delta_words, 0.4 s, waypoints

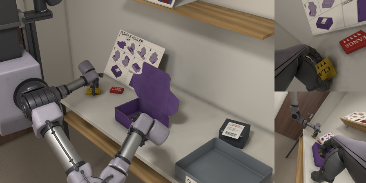R -10 919 1234, -12 91 39, -27 -41 87, 57, tips 15 11 124, 24 83 125, 5 83 125, -14 83 122, -36 84 109. L -272 1093 1932, 0 100 -1, -5 -1 -100, 66, tips 15 -8 124, 24 -88 125, 5 -89 125, -15 -89 122, -37 -88 109. Base. Camera 1872, -1 50 87, 100 2 0

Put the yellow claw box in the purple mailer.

R right 0 open 1t500499500i500500500m500499500r500500500l500500500 L left 1 down 1 tipaway 0 open 2t500502500i500500501m500501500r500501500l500500500
